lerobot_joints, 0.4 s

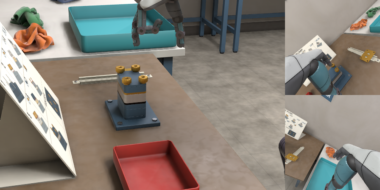R joints 29 106 -4 127 85 -58 42, 545 -429 444, 0 0 -100, 100 0 0, 119, tips 21 -14 152, 30 130 154, 6 130 155. L joints 92 54 -87 123 44 -70 65, 634 130 204, 0 1 -100, -98 21 0, 69, tips 22 6 153, 22 -113 154, 9 -54 93. Torso joints 524. Camera 837 1342 585, -12 -91 -40, -99 13 1
{"right_j1.pos": 29.3, "right_j2.pos": 106.3, "right_j3.pos": -3.9, "right_j4.pos": 127.1, "right_j5.pos": 84.7, "right_j6.pos": -58.0, "right_j7.pos": 41.7, "right_grip.pos": 100, "right_thumb_x.pos": 21.3, "right_thumb_y.pos": -13.5, "right_thumb_z.pos": 151.9, "right_index_x.pos": 30.0, "right_index_y.pos": 129.6, "right_index_z.pos": 153.6, "right_middle_x.pos": 5.7, "right_middle_y.pos": 130.2, "right_middle_z.pos": 154.5, "left_j1.pos": 91.6, "left_j2.pos": 53.5, "left_j3.pos": -87.2, "left_j4.pos": 123.4, "left_j5.pos": 44.4, "left_j6.pos": -69.5, "left_j7.pos": 65.0, "left_grip.pos": 58, "left_thumb_x.pos": 21.8, "left_thumb_y.pos": 5.6, "left_thumb_z.pos": 153.2, "left_index_x.pos": 21.5, "left_index_y.pos": -112.7, "left_index_z.pos": 154.2, "left_middle_x.pos": 8.6, "left_middle_y.pos": -54.4, "left_middle_z.pos": 93.1, "t1.pos": 523.9}

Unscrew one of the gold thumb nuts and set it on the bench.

{"right_j1.pos": 29.3, "right_j2.pos": 106.4, "right_j3.pos": -3.8, "right_j4.pos": 127.1, "right_j5.pos": 84.7, "right_j6.pos": -58.0, "right_j7.pos": 41.7, "right_grip.pos": 100, "right_thumb_x.pos": 21.2, "right_thumb_y.pos": -13.5, "right_thumb_z.pos": 151.9, "right_index_x.pos": 30.0, "right_index_y.pos": 129.5, "right_index_z.pos": 153.6, "right_middle_x.pos": 5.7, "right_middle_y.pos": 130.2, "right_middle_z.pos": 154.5, "left_j1.pos": 94.3, "left_j2.pos": 57.8, "left_j3.pos": -89.0, "left_j4.pos": 116.8, "left_j5.pos": 58.3, "left_j6.pos": -53.8, "left_j7.pos": 37.9, "left_grip.pos": 37, "left_thumb_x.pos": 21.4, "left_thumb_y.pos": -11.8, "left_thumb_z.pos": 153.1, "left_index_x.pos": 21.4, "left_index_y.pos": -95.2, "left_index_z.pos": 154.2, "left_middle_x.pos": 8.9, "left_middle_y.pos": -54.3, "left_middle_z.pos": 93.3, "t1.pos": 523.7}
